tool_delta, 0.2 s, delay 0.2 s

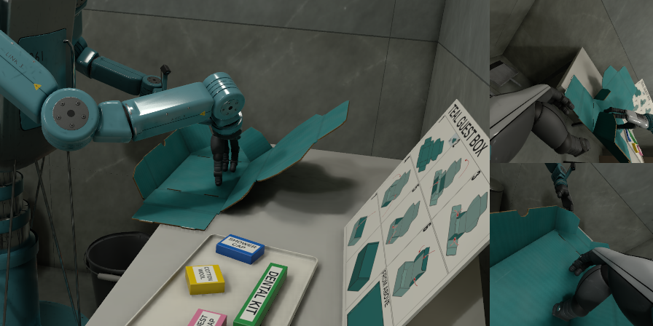R -16 440 1144, 1 100 0, 21 0 98, 69, tips 14 6 124, 21 89 125, 3 91 124. L -125 419 1421, 9 4 -99, -88 -47 -10, 63, tips 15 -8 124, 21 -86 125, 4 -86 125. Camera 456, 2 34 94, 100 -7 0

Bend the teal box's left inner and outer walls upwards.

R503494521503501500503t501498500i500501500m500501501 L477485516503521493510t500505500i500495500m500495500
